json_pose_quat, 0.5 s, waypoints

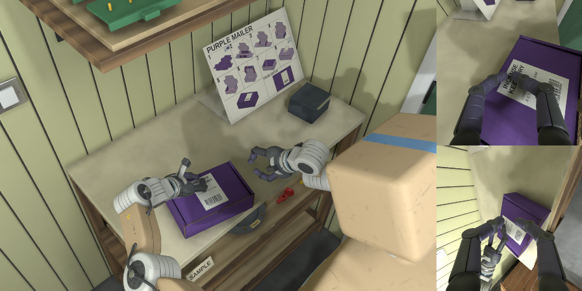R 463 -84 167, 68 12 -72, -72 -8 -69, 17, tips 0 -17 146, 0 17 146. L 572 42 84, 28 -75 -60, -94 -35 -1, 5, tips 0 11 145, 0 -10 147. Base. Camera -74 419 1053, 55 -39 -74, -57 -82 0
{"right": {"position": [0.463, -0.084, 0.167], "rotation": [0.292, -0.696, 0.614, -0.231], "gripper": 0.017, "thumb": [0.000, -0.017, 0.146], "index": [0.000, 0.017, 0.146]}, "left": {"position": [0.572, 0.042, 0.084], "rotation": [0.251, 0.734, -0.514, 0.367], "gripper": 0.005, "thumb": [0.000, 0.011, 0.145], "index": [0.000, -0.010, 0.147]}, "base": [0.000, 0.000, 0.000]}

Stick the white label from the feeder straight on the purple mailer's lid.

{"right": {"position": [0.462, -0.097, 0.173], "rotation": [0.285, -0.705, 0.611, -0.221]}, "left": {"position": [0.563, 0.045, 0.077], "rotation": [0.253, 0.735, -0.517, 0.358], "gripper": 0.000, "thumb": [0.000, 0.006, 0.146], "index": [0.000, -0.012, 0.147]}}
